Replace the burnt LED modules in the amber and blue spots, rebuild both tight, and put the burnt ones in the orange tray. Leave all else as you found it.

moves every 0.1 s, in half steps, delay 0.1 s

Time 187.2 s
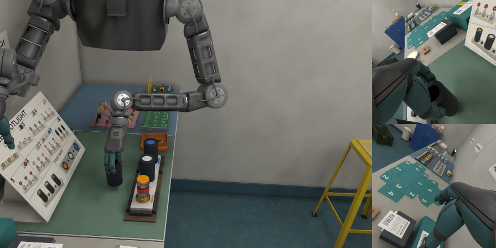C529 R398616413500600500497500400096t515488623i521606624m504606625r487607622e365608513 L445672492500600500503500600049t515487624i524423626m506423625r490458556e531631551

L533410477500484500500e503492476
L555416460500474500500e505492478
L574436447500464500500e509492484
L582458439500460498500e511492486
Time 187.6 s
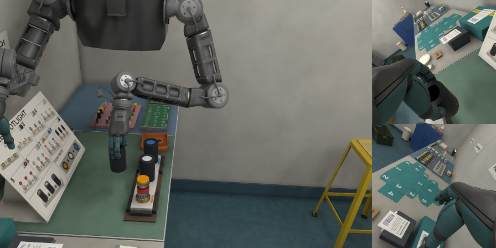C529 R398616413500600500497500400096t515488623i521606624m504606625r487607622e365608513 L452655488500600500492500600049t515487624i524423626m506423625r490458556e532630547

L584480439500458498500e510492490
L578494443500462500500e510494492
L560500456500470500500t502481497r500499500
L537500471500480500500
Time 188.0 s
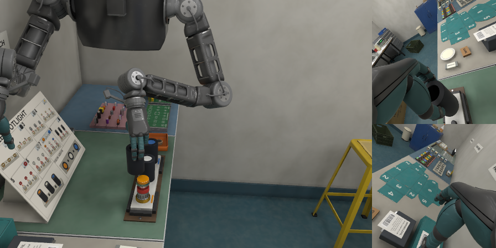C529 R398616413500600500497500400096t515488623i521606624m504606625r487607622e365608513 L471650474500600500461500592049t515487624i524423626m506423625r490458556e535628545

L517498487
hold
hold
L500500500
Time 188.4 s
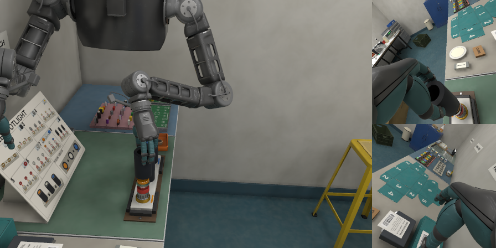C529 R398616413500600500497500400096t515488623i521606624m504606625r487607622e365608513 L474650471500600500456500590049t515487624i524423626m506423625r490457556e535628545

hold
L498502500
L498504500
L496508498
L498512498
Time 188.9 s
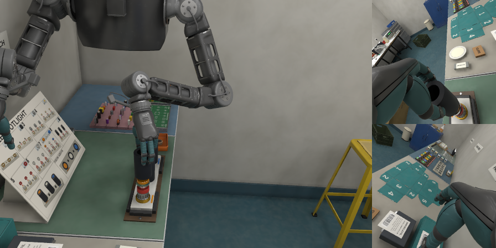C529 R398616413500600500497500400096t515488623i521606624m504606625r487607622e365608513 L474651471500600500456500590049t515487624i524423626m506423625r490457556e534628545

L498516500
L500520502
L500524500
L500526500
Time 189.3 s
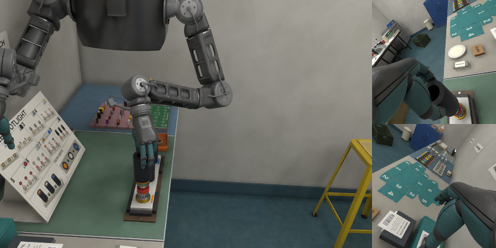C529 R398616413500600500497500400096t515488623i521606624m504606625r487607622e365608513 L473654471500600500456500590049t515487624i524423626m506423625r490457556e535629546

L500530500
L500534500
L500538500
L500540500
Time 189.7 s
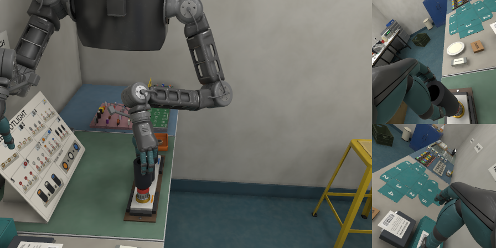C529 R398616413500600500497500400096t515488623i521606624m504606625r487607622e365608513 L473661471500600500456500590049t515487624i524423626m506423625r490457556e535629549

L500538500e504500506
L500534500e502500502
L500526500e500500502
L500522500
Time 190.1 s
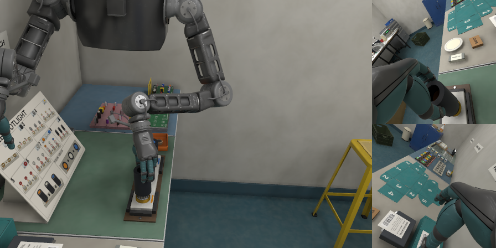C529 R398616413500600500497500400096t515488623i521606624m504606625r487607622e365608513 L473669471500600500456500590049t515487624i524423626m506423625r490457556e535630550

L500516500
L500512500
L500508500
L500506500
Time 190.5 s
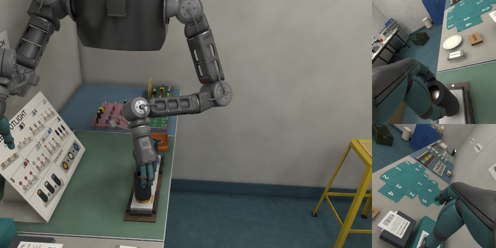C529 R398616413500600500497500400096t515488623i521606624m504606625r487607622e365608513 L473672471500600500456500590049t515487624i524423626m506423625r490457556e535630550

L500506500
L500504500
L500502500
L500502500
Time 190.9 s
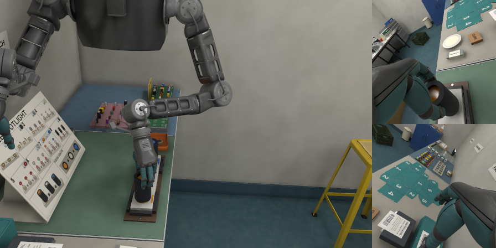C529 R398616413500600500497500400096t515488623i521606624m504606625r487607622e365608513 L473674471500600500456500590049t515487624i524423626m506423625r490457556e535630551

hold
L500500498
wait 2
L502500500500528500500
L502502500500558500500
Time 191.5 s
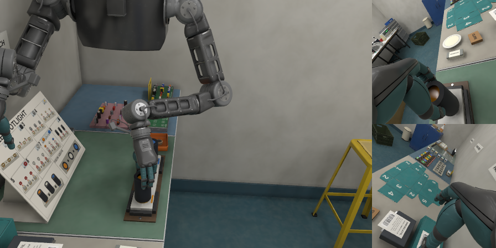C529 R398616413500600500497500400096t515488623i521606624m504606625r487607622e365608513 L473674471500600500462500593049t515488624i524424626m506424625r490457556e537629551

L502502500500584500500e586450489
L498502500500598500500
L498502500502606500500
L498502502502606502500
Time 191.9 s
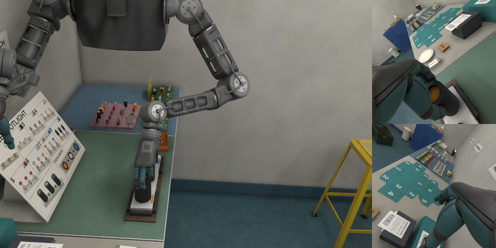C529 R398616413500600500497500400096t515488623i521606624m504606625r487607622e365608513 L473674471501600500528500596049t516488624i524424626m506424625r490457556e554617547

L498502502502598502500
L498502502500590502500
L498502502500584502500e522438443
L500502502502578502500
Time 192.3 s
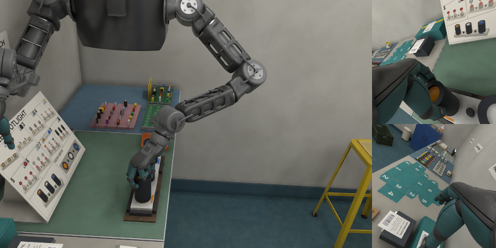C529 R398616413500600500497500400096t515488623i521606624m504606625r487607622e365608513 L473674471500600499582500558049t516487624i524424626m506424625r490457556e563604537

L500502500502576500500
L500502502500580500500
L500502502500586500500t499481498i499510498
L500502502502592500500
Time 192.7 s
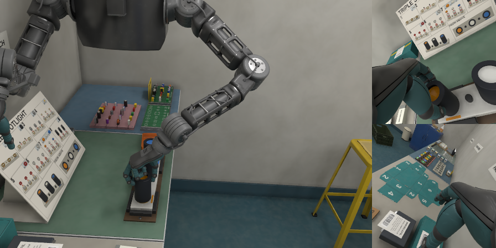C529 R398616413500600500497500400096t515488623i521606624m504606625r487607622e365608513 L473674471500600499600500504049t516487624i524423626m506424625r490457556e560599527

L500502502502598500500
L502502502500604500500
L502502500500608500500e426498435
L502502500500608500500
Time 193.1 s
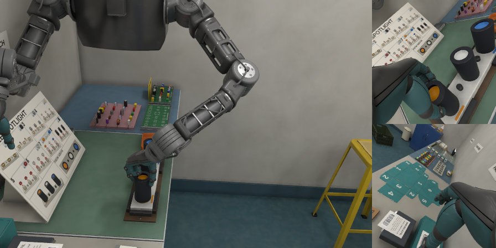C529 R398616413500600500497500400096t515488623i521606624m504606625r487607622e365608513 L473674472500600500577500436049t515487624i524423625m506423625r490457556e547600515

L502502500500608500500
L502502502500608498500e422480445
L502502500500608498500
L502502500500608498500
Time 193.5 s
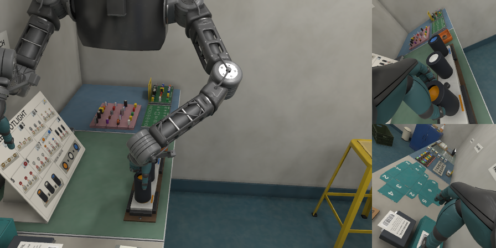C529 R398616413500600500497500400096t515488623i521606624m504606625r487607622e365608513 L473674472499600500510500401049t515487625i524423625m506423625r490457556e532597504

L502502500500606498500e445482470
L502502500500600498500
L502502500500588498500
L502504500500566498500t501489499i499507499m500506499e481478485
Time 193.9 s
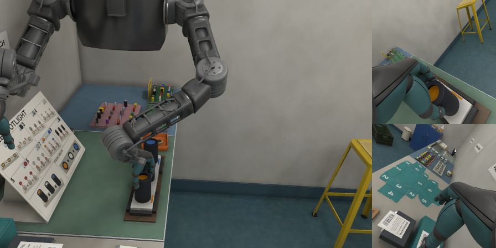C529 R398616413500600500497500400096t515488623i521606624m504606625r487607622e365608513 L473674472500600500449500414049t514487625i524423625m506423625r490457556e524594500

L500504500500534500500t500498500i500501500m500501500
L500502498t500502500i500498500m500498500
Lt500503500i500496500m500496500
L498502498t501507500i500491500m500491500r500501501
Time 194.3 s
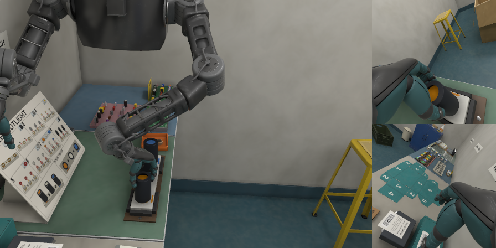C529 R398616413500600500497500400096t515488623i521606624m504606625r487607622e365608513 L473674472500600500431500428054t514489625i524421625m506420626r490457556e522591498

L498502500500496500500t501508500i500491500m500489500r500501505
L498500500500486500500t501504500m500493500r500501505
L500500500500458498500m500498500r500501505
L500500500500428498500r500501505
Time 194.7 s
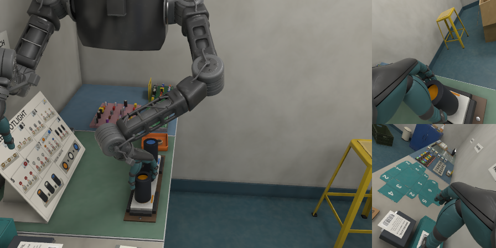C529 R398616413500600500497500400096t515488623i521606624m504606625r487607622e365608513 L473674471500600500441500419069t515495625i524412625m506411626r490458561e522592499

L500500500500404500500r500501504e535516517
L500500500498392500500r500501503
L502500498500388500500
L500500500500386500500e575514541
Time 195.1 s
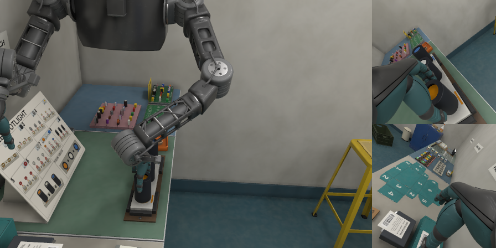C529 R398616413500600500497500400096t515488623i521606624m504606625r487607622e365608513 L473674471501600500512500401068t515495625i524412625m506411626r490460566e531596503

L500500500500384500500
L500498500500386500500
L502500500500386502500e588504563
L502500500498388502500
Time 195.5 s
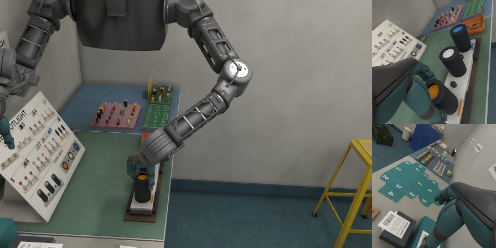C529 R398616413500600500497500400096t515488623i521606624m504606625r487607622e365608513 L473674471501600500582500442068t515495625i524412625m506411626r490460566e548598515

L502500500498392500500
L500500504500400500500
L498500502500408502500
L498500502498414502500e532508549
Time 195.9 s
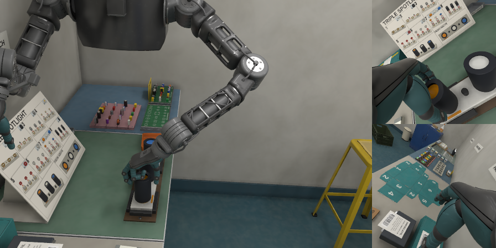C529 R398616413500600500497500400096t515488623i521606624m504606625r487607622e365608513 L474675471501600500599499512068t515495625i524412625m506411626r490460566e561596526

L496500504500418500500e518536563
L496498504500418500500e499564576
L498500502500416500500e483576581
L502500500500408500500
